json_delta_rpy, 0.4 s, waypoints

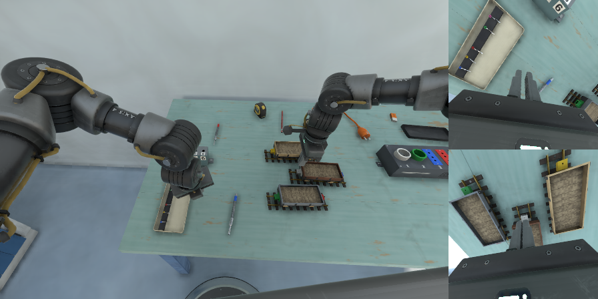R 512 -334 922, -1 1 -100, 98 -20 -1, 1. L 441 41 919, 27 -9 -96, 23 -96 15, 9. Base. Head -6 50. Camera 126 -10 1487, 64 -7 -76, -11 -99 0

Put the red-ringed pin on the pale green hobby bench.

{"right": {"position": {"x": 0.7, "y": -1.6, "z": -1.8}, "rotation": {"roll": -0.1, "pitch": -0.6, "yaw": 0.1}, "grip": 0.04}, "left": {"position": {"x": -0.9, "y": 38.3, "z": -16.8}, "rotation": {"roll": 5.5, "pitch": 3.2, "yaw": 27.2}, "grip": 0.09}}
